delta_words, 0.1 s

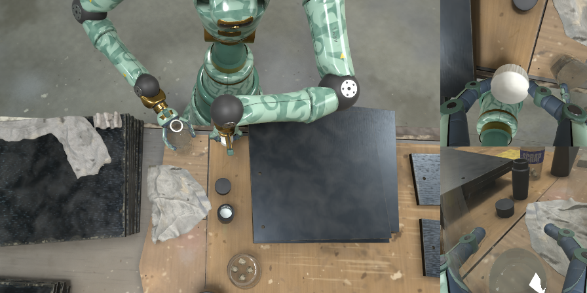R -100 873 291, 56 32 -77, -80 -2 -60, 51, tips 0 -30 96, 0 32 96. L 12 809 275, 0 100 0, -100 0 -9, 25, tips 0 15 95, 0 -21 96. Camera 978, 0 95 30, 100 0 0

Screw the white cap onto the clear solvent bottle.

R down 2 tipaway 0 close 15t500517498i500479497 L left 3 up 34 away 1 ccw 25 close 15t500469477i500545459
